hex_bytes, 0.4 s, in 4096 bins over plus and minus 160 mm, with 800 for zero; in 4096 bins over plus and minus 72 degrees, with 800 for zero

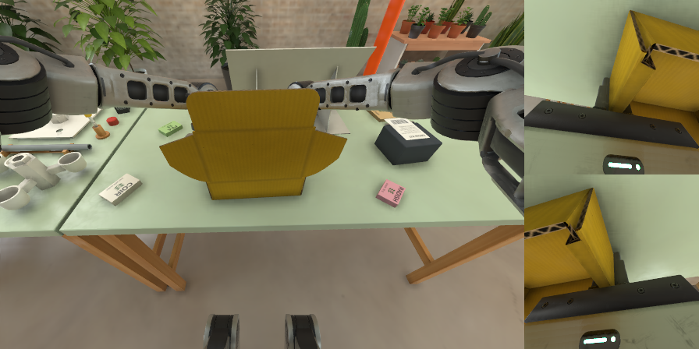R 97 409 374, 2 95 -32, 100 0 6, 9. L -132 405 358, 2 94 -33, 100 0 6, 9. Base. Head 0 48. Camera 427, 0 74 67, 100 0 0

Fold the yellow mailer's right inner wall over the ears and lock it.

800800800800800800F697C97F27817FC8027F4E40800800800800800
